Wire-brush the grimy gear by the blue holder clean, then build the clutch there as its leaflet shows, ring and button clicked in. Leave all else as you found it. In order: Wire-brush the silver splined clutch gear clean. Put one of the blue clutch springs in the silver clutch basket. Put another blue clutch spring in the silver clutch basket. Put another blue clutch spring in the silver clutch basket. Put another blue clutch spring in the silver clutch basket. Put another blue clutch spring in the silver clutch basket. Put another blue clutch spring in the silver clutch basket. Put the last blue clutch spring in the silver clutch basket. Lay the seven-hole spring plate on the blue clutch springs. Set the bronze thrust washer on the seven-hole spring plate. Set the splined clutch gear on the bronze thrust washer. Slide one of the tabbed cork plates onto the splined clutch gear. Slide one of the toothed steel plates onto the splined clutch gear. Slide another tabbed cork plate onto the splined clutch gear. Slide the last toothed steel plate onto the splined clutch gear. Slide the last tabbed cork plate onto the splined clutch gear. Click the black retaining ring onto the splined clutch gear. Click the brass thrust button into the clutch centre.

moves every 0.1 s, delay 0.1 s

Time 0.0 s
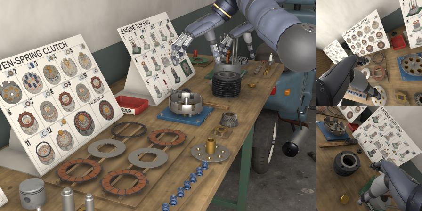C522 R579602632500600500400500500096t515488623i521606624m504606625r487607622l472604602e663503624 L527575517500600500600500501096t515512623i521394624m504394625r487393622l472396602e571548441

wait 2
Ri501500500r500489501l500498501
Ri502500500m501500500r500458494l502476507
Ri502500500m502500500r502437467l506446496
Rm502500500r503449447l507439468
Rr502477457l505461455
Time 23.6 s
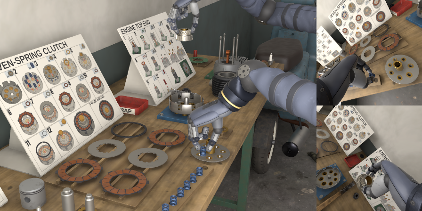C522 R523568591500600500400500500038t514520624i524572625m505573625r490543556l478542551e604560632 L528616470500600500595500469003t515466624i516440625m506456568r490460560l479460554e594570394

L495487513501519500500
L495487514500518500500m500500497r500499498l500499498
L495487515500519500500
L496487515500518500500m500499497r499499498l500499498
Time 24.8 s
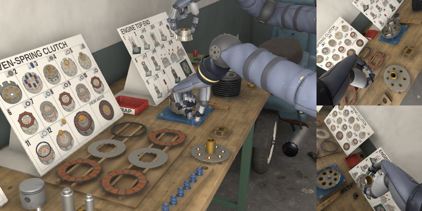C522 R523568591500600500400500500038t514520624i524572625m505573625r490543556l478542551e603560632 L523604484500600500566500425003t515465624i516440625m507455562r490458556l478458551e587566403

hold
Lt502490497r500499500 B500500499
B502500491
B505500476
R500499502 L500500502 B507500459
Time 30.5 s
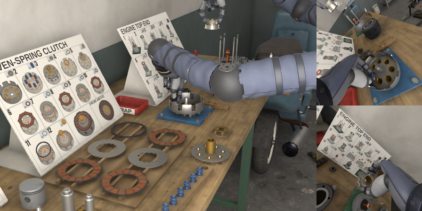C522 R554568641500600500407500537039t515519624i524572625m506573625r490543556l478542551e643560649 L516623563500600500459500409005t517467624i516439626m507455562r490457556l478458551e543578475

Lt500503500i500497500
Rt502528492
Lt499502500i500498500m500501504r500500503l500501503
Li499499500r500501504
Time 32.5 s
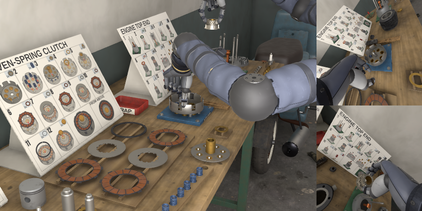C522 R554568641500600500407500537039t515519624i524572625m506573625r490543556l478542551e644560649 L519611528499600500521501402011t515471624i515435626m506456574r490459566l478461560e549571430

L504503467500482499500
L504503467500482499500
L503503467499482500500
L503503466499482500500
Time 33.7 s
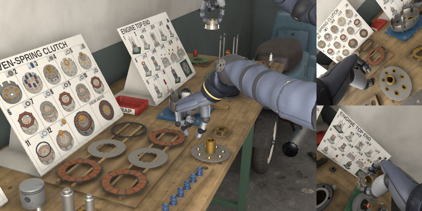C522 R554568641500600500407500537039t515519624i524572625m506573625r490543556l478542551e644560649 L523617481499600500587501450011t515471624i515435626m506456574r490459566l478461560e578565395

L504504458500483500500
L505503460500485499500
L504502465499488499500
L503502471499493500500
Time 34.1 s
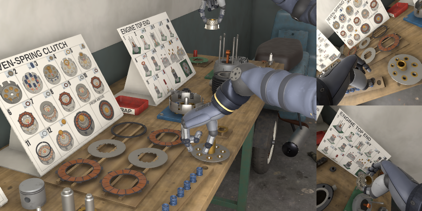C522 R554568641500600500407500537039t515519624i524572625m506573625r490543556l478542551e644560649 L525618464500600500596500472011t515471624i515435626m506456574r490459566l478461560e591560388

L502501481500497500500
L501500492
hold
hold
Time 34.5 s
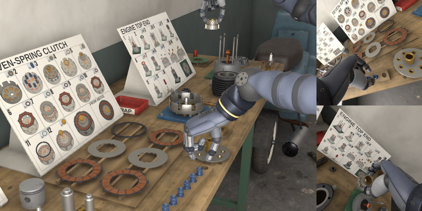C522 R554568641500600500407500537039t515519624i524572625m506573625r490543556l478542551e644560649 L525618459500600500597500474011t515471624i515435626m506456574r490459566l478461560e595558387

L500509500
L500517499
L500518498
L500514499
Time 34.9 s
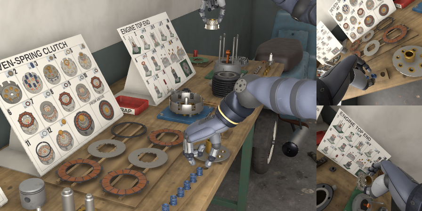C522 R554568641500600500407500537039t515519624i524572625m506573625r490543556l478542551e644560649 L525624458500600500597500474011t515471624i515435626m506456574r490459566l478461560e594558387

L501508500
hold
L500499500
hold
hold
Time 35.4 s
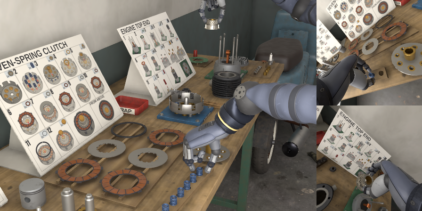C522 R553568641500600500407500537039t515519624i524572625m506573625r490543556l478542551e644560649 L525626458500600500597500474011t515471624i515435626m506456574r490459566l478461560e594559387

hold
Lt500495500i501506500
hold
Lt500495500i501506500
Lt499495500i500506500
Lt500497499i500505498m500500499
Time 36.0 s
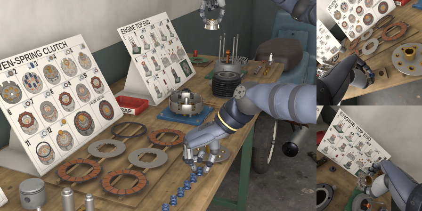C522 R554568641500600500407500537039t515519624i524572625m506573625r490543556l478542551e644560649 L525626458500600500597500474005t515468625i516440626m506456575r490459566l478461560e594559387

Lt501492497i501509496m500500497r500500498l501500498
Lt501488496i502512495r500500497
Li502510496m500500497l501499497
L500495501i502510497m501500497r500500497
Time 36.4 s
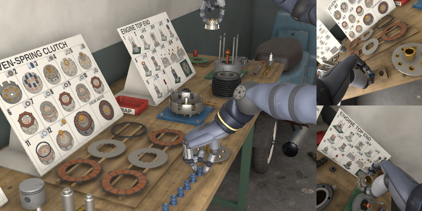C522 R553568641500600500407500537039t515519624i524572625m506573625r490543556l478542551e644560649 L525626458500600500597500474003t515467624i516442625m506456572r490459564l479461558e594559387

L501486503500501500500m501500497r500500497l501500497
L501480512500504500500m500500497l500500498
L502481525500510500500i501511496m500500497r500500497l500500498
L503484537500514500500t502489497m500500497l500500498
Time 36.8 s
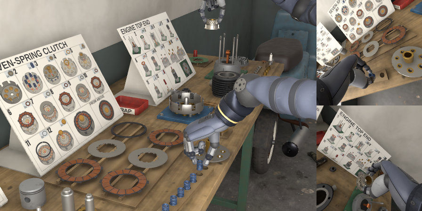C522 R554568641500600500407500537039t515519624i524572625m506573625r490543556l478542551e644560649 L525620462500600500595500470003t515467624i516441626m506456568r490460561l479460555e591560388

L503486544500516500500
L503488547500517500500m500500497r500499497l500499498
L504490547500518500500e465508521
L504491546500518500500
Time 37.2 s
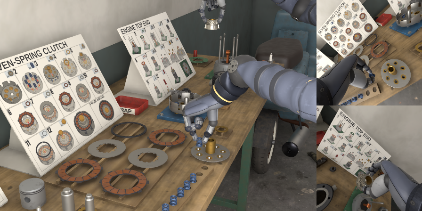C522 R553568641500600500407500537039t515519624i524572625m506573625r490543556l478542551e644560649 L527614482500600500585500447003t515467624i516442625m507456565r490459558l479460552e577565396

L503491545500517500500m500499498r500499499l500499499
L504493545500517500500
L504494545501517500500
L503494544501517500500r499499499
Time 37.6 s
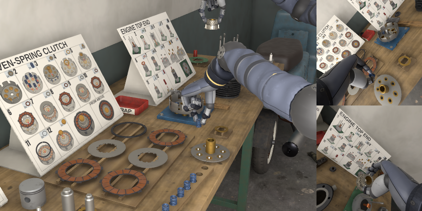C522 R553568641500600500407500537039t515519624i524572625m506573625r490543556l478542551e643560649 L528610503500600499567500426004t515467624i516442625m507455563r490458556l478459551e563568408

L503495544500518500500
L504495545500518500500
L504496545501517500500e477500536
L504497545501517500500e479500539
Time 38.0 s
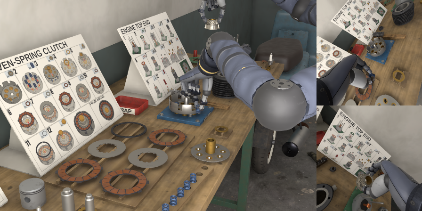C522 R553568641500600500407500537039t515519624i524572625m506573625r490543556l478542551e643560649 L530608523500600499544499410004t515467624i516442625m507455563r490457556l478458551e551569424

L504497546501517500500
L504499547500517500500
L503501548500517500500
L504504545501516500500
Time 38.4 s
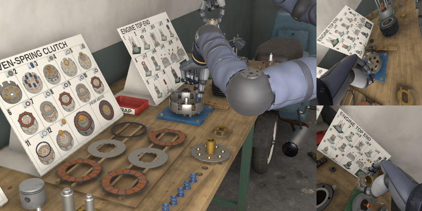C522 R554568641500600500407500537039t515519624i524572625m506573625r490543556l478542551e644560649 L532608544500600499519499402004t515467624i516442625m507455563r490457556l478458551e544571445

L504508539501514501500
L502513526501510501500
L501518511
L500516501
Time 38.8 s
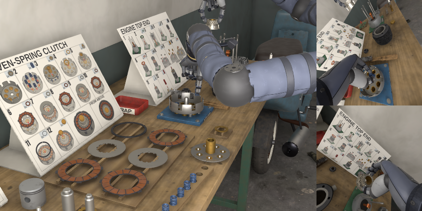C522 R554568641500600500407500537039t515519624i524572625m506573625r490543556l478542551e644560649 L533612559500600500500500400004t515467624i516442625m507455563r490457556l478458551e542575457

L500507499
L501501499500500500500e499496500
hold
hold
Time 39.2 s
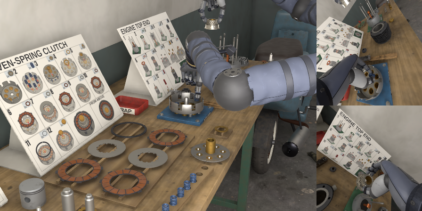C522 R554568641500600500407500537039t515519624i524572625m506573625r490543556l478542551e643560649 L533616559500600500500500400004t515467624i516442625m507455563r490457556l478458551e542575456

hold
hold
hold
L500499499
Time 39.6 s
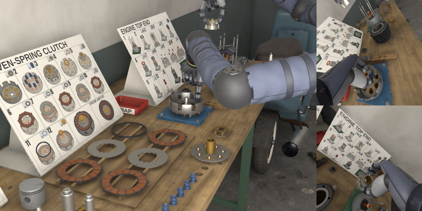C522 R554568641500600500407500537039t515519624i524572625m506573625r490543556l478542551e643560649 L533615559500600500501500400004t515467624i516442625m507455563r490457556l478458551e542575456

hold
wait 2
L500505501
L500510502
L501512502
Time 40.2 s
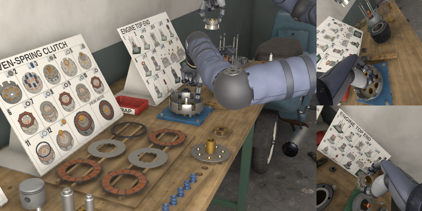C522 R554568641500600500407500537039t515519624i524572625m506573625r490543556l478542551e643560649 L533618559500600500501500400004t515467624i516442625m507455563r490457556l478458551e542576457

L501511500
L500510499
L500509500
L500505500
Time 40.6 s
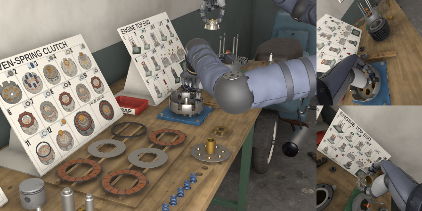C522 R554568641500600500407500537039t515519624i524572625m506573625r490543556l478542551e643560649 L533622559500600500501500400004t515467624i516442625m507455563r490457556l478458551e543578457

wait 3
Lt501494498i501505498
Lt499500500i500501500
Lt500502500i500499500
Lt500503500i500498500
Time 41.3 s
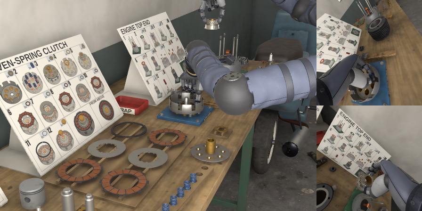C522 R554568641500600500407500537039t515519624i524572625m506573625r490543556l478542551e643560649 L533623559500600500501500400005t515468624i516441626m507455563r490457556l478458551e543578457

Lt500504500i499496500
hold
Lt500501500i499497500m500500502r500502502l500501502
Li500498500m500501506r500502506l501503503
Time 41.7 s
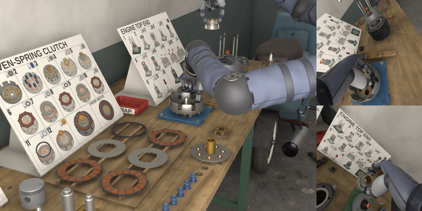C522 R554568641500600500407500537039t515519624i524572625m506573625r490543556l478542551e643560649 L533623559500600500501500400011t515472624i515437626m507455563r490457556l478458551e543578457

Lm500501504r500500505l501502505
Lm500501507r500500503
L501494500m499499504r500500502l500500502
L501484500m499499504r500500502l500500502
